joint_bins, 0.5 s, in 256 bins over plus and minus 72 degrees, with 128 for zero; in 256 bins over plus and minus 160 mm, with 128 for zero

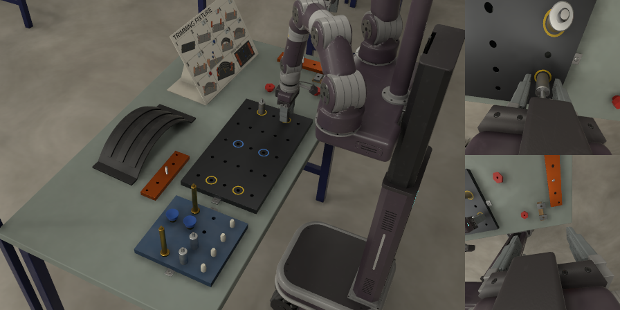R joints 44 6 28 107 0 40 -44, 301 -424 301, 0 0 -100, 0 -100 0, 94. L joints -48 49 37 79 1 15 48, 318 -102 48, 0 0 -100, 0 -100 0, 46. Torso joints 837. Base. Camera -200 1361 1320, 33 -64 -69, -89 -45 0

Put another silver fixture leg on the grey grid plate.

128 128 128 128 128 128 128 255 133 105 129 146 128 132 124 125 128 128 128 128
